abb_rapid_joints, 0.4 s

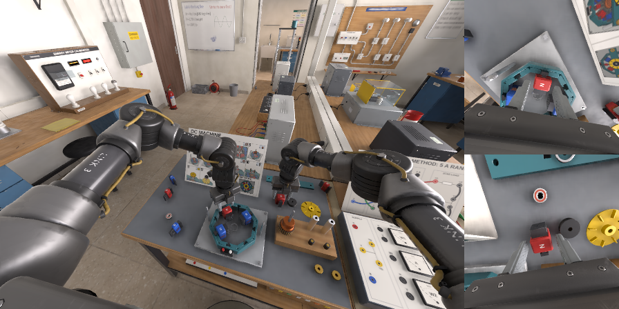R joints 83 7 -109 58 -70 4 -41, 611 -131 51, 0 0 -100, 6 -100 0, 56. L joints 93 14 -114 101 -67 -1 37, 486 113 100, 0 1 -100, 65 -76 0, 46. Torso joints 785. Base. Camera 134 16 691, 75 15 -65, 19 -98 0
T_ROB_R: MoveAbsJ [83.0,7.0,-108.6,57.8,-70.0,4.0,-40.8], vmax, fine, tool0;
T_ROB_R: g_MoveTo 55.7;
T_ROB_L: MoveAbsJ [93.3,13.7,-114.1,101.1,-66.8,-1.5,37.4], vmax, fine, tool0;
T_ROB_L: g_MoveTo 45.7;
Set_torso [785.3];
Set_base [0.0,0.0,0.0];

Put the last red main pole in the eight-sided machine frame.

T_ROB_R: MoveAbsJ [82.8,6.9,-110.4,58.0,-67.9,4.5,-40.1], vmax, fine, tool0;
T_ROB_R: g_MoveTo 0.0;
T_ROB_L: MoveAbsJ [96.2,22.0,-116.7,99.4,-65.3,2.0,29.9], vmax, fine, tool0;
T_ROB_L: g_MoveTo 37.7;
Set_base [0.1,0.0,0.0];
